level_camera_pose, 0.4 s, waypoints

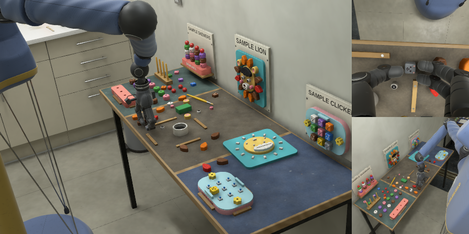R -226 917 1761, -1 100 0, -40 0 91, 27, tips 0 -25 159, 15 24 161, -15 24 161. Base. Camera 1735, -5 45 89, 99 11 0
R443729690499600500460500591027t500500500i500500500m500500500 B500500500

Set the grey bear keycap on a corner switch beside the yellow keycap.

R443730690499600500460500591024t500502500i500497500m500497500
